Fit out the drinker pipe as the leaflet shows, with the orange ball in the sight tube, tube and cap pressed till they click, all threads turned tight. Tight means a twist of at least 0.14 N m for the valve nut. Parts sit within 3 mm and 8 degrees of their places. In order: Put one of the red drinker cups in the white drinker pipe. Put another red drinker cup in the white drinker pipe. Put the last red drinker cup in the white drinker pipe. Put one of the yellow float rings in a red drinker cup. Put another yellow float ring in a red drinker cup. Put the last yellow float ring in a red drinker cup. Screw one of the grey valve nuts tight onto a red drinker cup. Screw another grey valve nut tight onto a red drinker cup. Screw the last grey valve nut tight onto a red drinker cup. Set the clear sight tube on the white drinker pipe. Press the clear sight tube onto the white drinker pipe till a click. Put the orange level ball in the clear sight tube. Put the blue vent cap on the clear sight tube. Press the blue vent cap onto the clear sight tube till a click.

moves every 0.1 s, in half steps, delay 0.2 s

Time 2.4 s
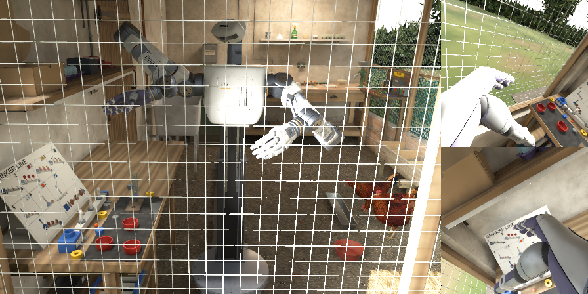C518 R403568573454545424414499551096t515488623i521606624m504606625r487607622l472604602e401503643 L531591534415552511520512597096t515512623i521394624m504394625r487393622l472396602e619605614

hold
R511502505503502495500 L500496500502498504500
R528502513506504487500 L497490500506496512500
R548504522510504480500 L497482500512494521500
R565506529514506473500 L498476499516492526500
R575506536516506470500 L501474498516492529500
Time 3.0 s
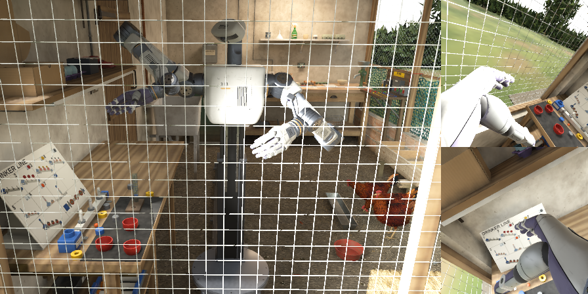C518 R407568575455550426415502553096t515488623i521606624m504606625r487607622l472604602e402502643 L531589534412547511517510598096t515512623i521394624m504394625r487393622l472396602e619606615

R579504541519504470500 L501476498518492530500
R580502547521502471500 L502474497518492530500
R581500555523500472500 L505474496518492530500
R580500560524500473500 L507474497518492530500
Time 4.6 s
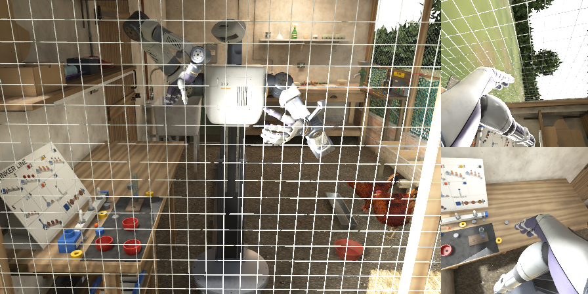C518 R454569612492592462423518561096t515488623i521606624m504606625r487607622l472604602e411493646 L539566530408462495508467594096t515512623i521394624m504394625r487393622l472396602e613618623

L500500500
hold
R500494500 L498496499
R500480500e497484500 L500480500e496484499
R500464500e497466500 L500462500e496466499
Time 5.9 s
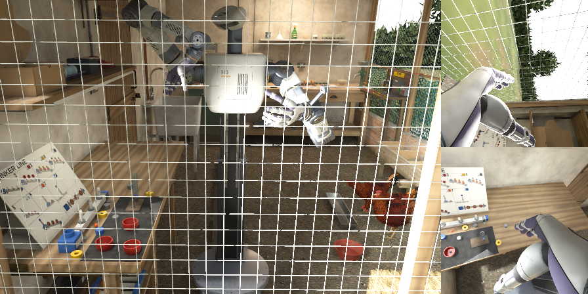C518 R454555612492592462423518561096t515488623i521606624m504606625r487607622l472604602e411479646 L539552530408460495509467594096t515512623i521394624m504394625r487393622l472396602e612605623

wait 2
L500498500502500501500
L504498498505500506500
L508496499510500514500
L514496498514498522500
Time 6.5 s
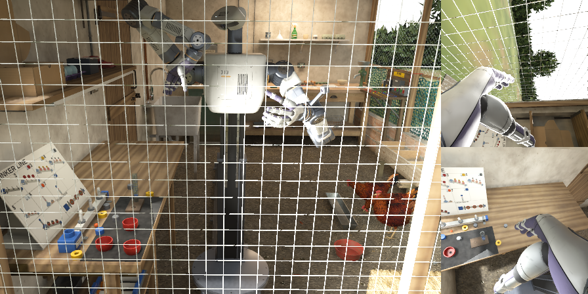C518 R454555612492592462423518561096t515488623i521606624m504606625r487607622l472604602e411479646 L540552530409460495509467594096t515512623i521394624m504394625r487393622l472396602e612605623

L518494496517498527500
L523492495522500535500
L532494493526500543500e496514517
L539496491531500549500
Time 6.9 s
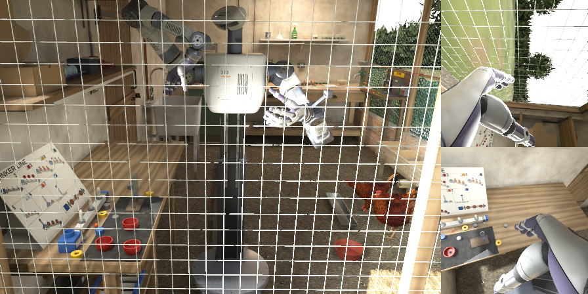C518 R454555611492592462423518561096t515488623i521606624m504606625r487607622l472604602e411479646 L543551529416447489514459590096t515512623i521394624m504394625r487393622l472396602e611607625

L547500489534500556500
L554504489536502563500
L561512490539502569500
L569520490540502575500
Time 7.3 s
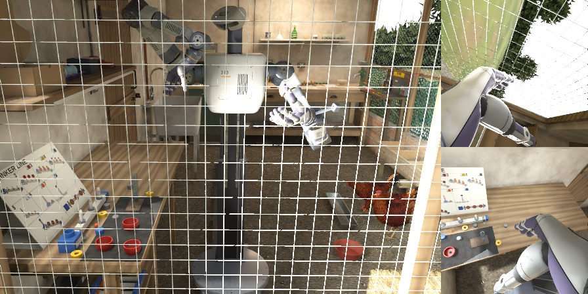C518 R454555611492592462423518561096t515488623i521606624m504606625r487607622l472604602e411479646 L552549527439425475531449580096t515512623i521394624m504394625r487393622l472396602e610611629

L576530490541504581500
L585540492541504588500e484524540
L590550495540504592500e479526544
L593562500536502597500e480524545
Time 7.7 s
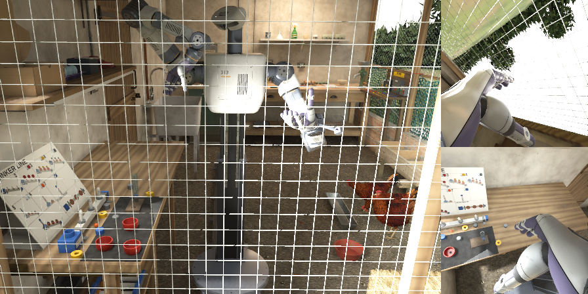C518 R454555611492592462423518561096t515488623i521606624m504606625r487607622l472604602e411479646 L568553524484414451561453563096t515512623i521394624m504394625r487393622l472396602e608615636

L596572507533500602500
L600580515531498605500
L601586523525496606500e488518551
L601590530518492609500e488516551
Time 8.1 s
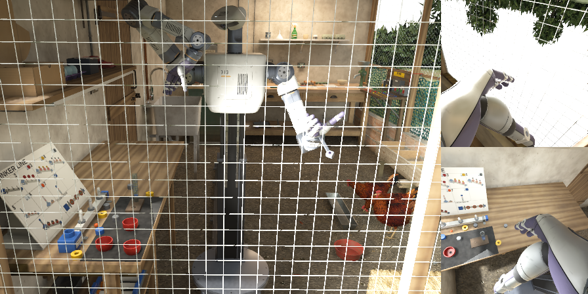C518 R454555611492592462423518561096t515488623i521606624m504606625r487607622l472604602e411479645 L591567523539440430584492553096t515512623i521394624m504394625r487393622l472396602e604620646

L601590540513486610500e488512551
L600590549508480609500e491508550
L596588559501476606500e494506550
L593582566495470604500e497506549
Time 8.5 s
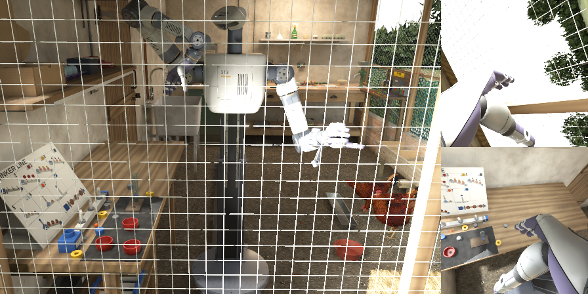C518 R454555611492592462423518561096t515488623i521606624m504606625r487607622l472604602e411479646 L614588529569499428564547560096t515512623i521394624m504394625r487393622l472396602e603623658

L591576572490466601500e499502546
L583570576487462594500e500500544
L578564580483458589500e501498543
L571558583481454582500e503496541
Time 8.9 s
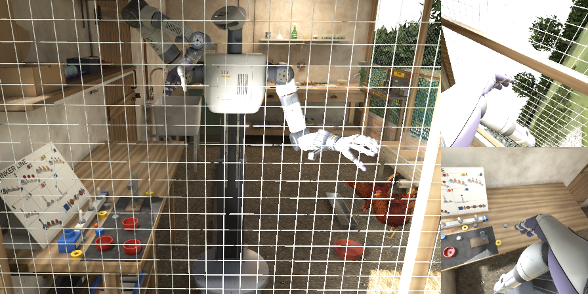C518 R454555611492592462423518561096t515488623i521606624m504606625r487607622l472604602e411479646 L634608544562551440500576565096t515512623i521394624m504394625r487393622l472396602e602624668

L563550584478452575500e502494538
L556546584478452568500e502494538
L548540581477452560500e503494534
L543534577479452554500e505494531
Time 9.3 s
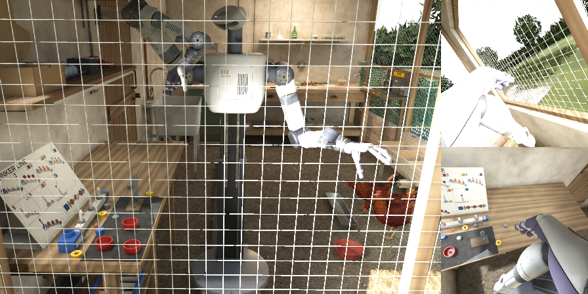C518 R454555611492592462423518561096t515488623i521606624m504606625r487607622l472604602e411479645 L649623562540576448436563543096t515512623i521394624m504394625r487393622l472396602e603623678

L537530573481454548500e505494528
L532524569481456540500e504492525
L526522563483458534500e503492524
L521518557486462530500e503492520
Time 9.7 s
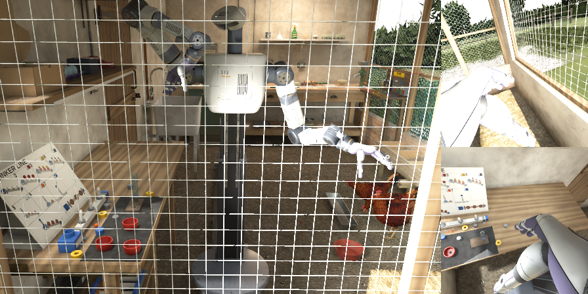C518 R454555612492592462423518561096t515488623i521606624m504606625r487607622l472604602e411479646 L658631579525580446406533506096t515512623i521394624m504394625r487393622l472396602e603622686

L516514550490468525500e503494517
L514510542492472519500e504496515
L510510534492478514500e503496512
L507506525495484511500e501496508
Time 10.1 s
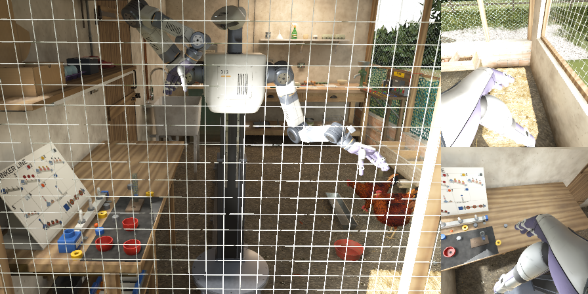C518 R454555611492592462423518561096t515488623i521606624m504606625r487607622l472604602e411479645 L662635592522579444403510476096t515512623i521394624m504394625r487393622l472396602e604621690

L503504517497488508500e501498506
L501502508
hold
L500498500500500500500
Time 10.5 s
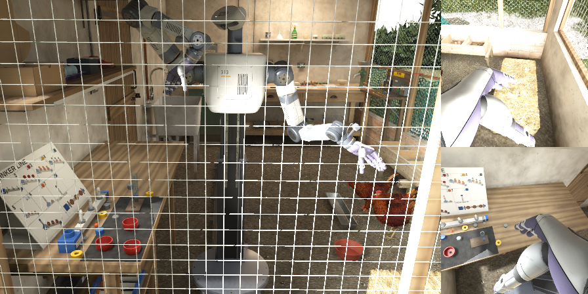C518 R454555611492592462423518561096t515488623i521606624m504606625r487607622l472604602e411479646 L664636598523579443407500463096t515512623i521394624m504394625r487393622l472396602e604620693

L500500500
hold
B500500499
B500500496
B500500490
B500500484
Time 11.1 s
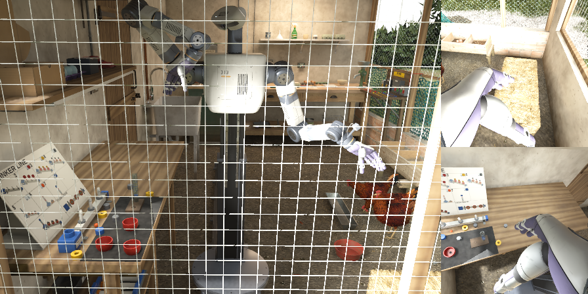C518 R454555612492592462423518561096t515488623i521606624m504606625r487607622l472604602e411479646 L664636598523579443407500462096t515512623i521394624m504394625r487393622l472396602e604620693

B500500478
B500500473
B500500467
B500500462
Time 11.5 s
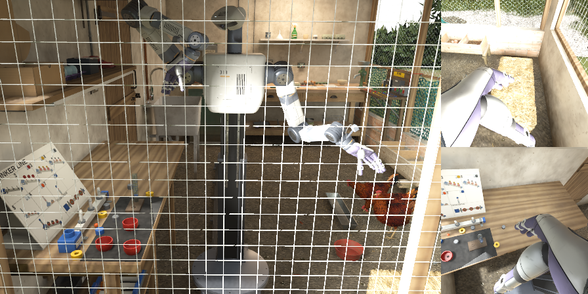C518 R451555614490592463426518564096t515488623i521606624m504606625r487607622l472604602e409479650 L660636591520579442406500467096t515512623i521394624m504394625r487393622l472396602e604620689

B500500457
B500500451
B500500446
B500500442
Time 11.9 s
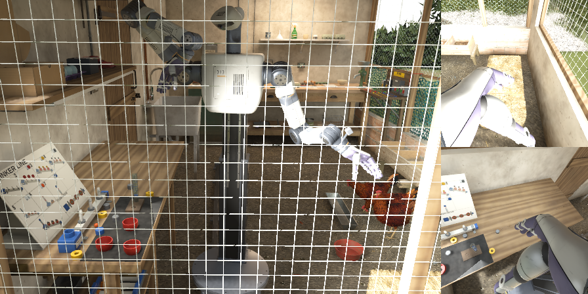C518 R443555622486592464433518572096t515488623i521606624m504606625r487607622l472604602e406479663 L648636576514579440403500477096t515512623i521394624m504394625r487393622l472396602e604620679

B500500438
B500500435
B500500432
B500500427
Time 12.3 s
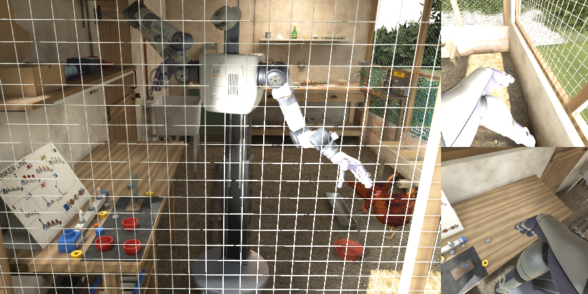C518 R433555636480592467447518583096t515488623i521606624m504606625r487607622l472604602e404479683 L627636554503579439400500495096t515512623i521394624m504394625r487393622l472396602e601620664

B500500425
B500500423
B500500420
B500500417
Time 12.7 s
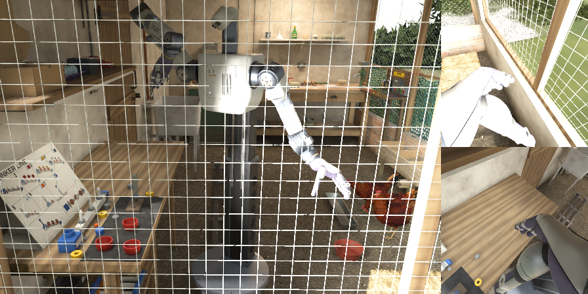C518 R424555656473592472466518592096t515488623i521606624m504606625r487607622l472604602e406479708 L596636534490579440401500517096t515512623i521394624m504394625r487393622l472396602e594620646

B500500416
B500500415
B500500416
B500500415
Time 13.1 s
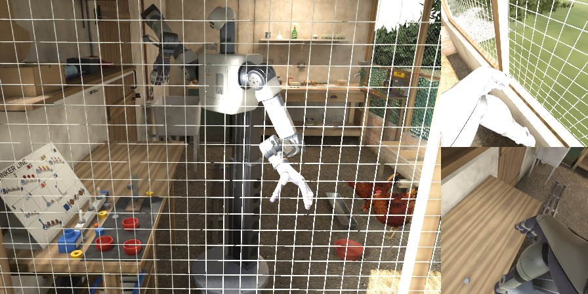C518 R419555680467592480491518598096t515488623i521606624m504606625r487607622l472604602e414479735 L555636519475579444409500541096t515512623i521394624m504394625r487393622l472396602e582620628

B500500415
B500500416
B500500418
B500500419
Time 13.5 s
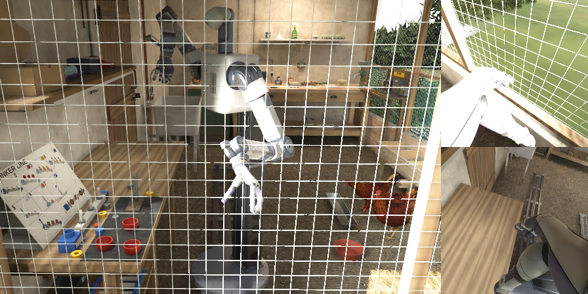C518 R421555706463592489516518597096t515488623i521606624m504606625r487607622l472604602e430479760 L511636515462579452422500563096t515512623i521394624m504394625r487393622l472396602e565620613

B500500421
B500500423
B500500425
B500500428
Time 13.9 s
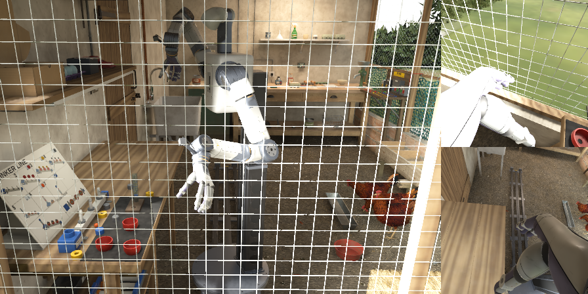C518 R429555729461592498539518590096t515488623i521606624m504606625r487607622l472604602e451479779 L469636522451579463440500580096t515512623i521394624m504394625r487393622l472396602e545620604

B500500431
B500500436
B500500439
B500500444
